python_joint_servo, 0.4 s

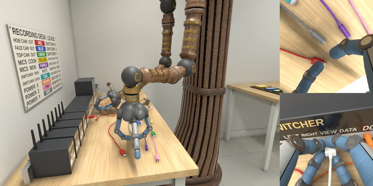R joints -39 -2 4 74 -74 -30 -130, 678 6 54, 92 5 -39, -28 -60 -75, 11, tips 0 -14 177, 14 -6 178, -2 17 178, -13 1 176. L joints 6 3 29 94 -1 -96 -37, 473 510 54, 0 0 -100, -100 2 0, 23, tips 0 22 163, 146 0 157, 0 -22 163, -146 0 158. Torso joints 599. Base. Camera 535 1171 436, -14 -96 -25, -99 15 -3
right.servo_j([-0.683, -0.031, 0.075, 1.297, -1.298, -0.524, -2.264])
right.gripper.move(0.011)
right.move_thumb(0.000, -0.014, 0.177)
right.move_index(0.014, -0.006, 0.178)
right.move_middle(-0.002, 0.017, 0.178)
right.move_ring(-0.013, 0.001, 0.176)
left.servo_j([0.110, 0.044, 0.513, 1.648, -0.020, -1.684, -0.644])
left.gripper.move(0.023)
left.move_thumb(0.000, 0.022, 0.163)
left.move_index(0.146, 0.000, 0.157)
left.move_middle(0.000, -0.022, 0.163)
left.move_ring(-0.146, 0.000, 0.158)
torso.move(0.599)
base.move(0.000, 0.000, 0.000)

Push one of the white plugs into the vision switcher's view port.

right.servo_j([-0.679, -0.031, 0.079, 1.303, -1.266, -0.514, -2.300])
right.gripper.move(0.000)
right.move_thumb(0.000, -0.013, 0.176)
right.move_index(0.009, -0.003, 0.176)
right.move_middle(0.000, 0.010, 0.175)
right.move_ring(-0.012, 0.004, 0.176)
left.gripper.move(0.024)
left.move_ring(-0.146, 0.000, 0.157)
